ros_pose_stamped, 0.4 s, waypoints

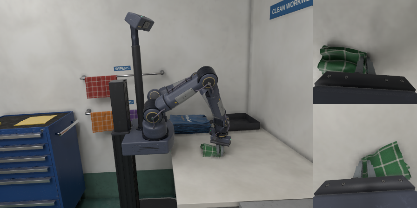R 450 -128 817, 1 11 -99, -85 53 5, 12. L 473 -9 815, -3 -9 -100, 97 22 -5, 8. Base. Camera 119 -1312 1420, -3 97 -22, 100 2 -7
right_pose: {position: {x: 0.4499, y: -0.1284, z: 0.8166}, orientation: {x: -0.485, y: 0.873, z: 0.047, w: 0.033}}
right_gripper: {position: 0.0120}
left_pose: {position: {x: 0.4730, y: -0.0089, z: 0.8153}, orientation: {x: 0.621, y: 0.782, z: -0.046, w: 0.017}}
left_gripper: {position: 0.0079}
base: {forward: 0.0000, left: 0.0000, turn_left: 0.000}

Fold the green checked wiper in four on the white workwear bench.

right_pose: {position: {x: 0.4491, y: -0.1338, z: 0.8519}, orientation: {x: -0.570, y: 0.820, z: 0.050, w: 0.028}}
right_gripper: {position: 0.0066}
left_pose: {position: {x: 0.4660, y: -0.0081, z: 0.8517}, orientation: {x: 0.621, y: 0.782, z: -0.046, w: 0.016}}
left_gripper: {position: 0.0043}
base: {forward: -0.0002, left: 0.0001, turn_left: 0.000}
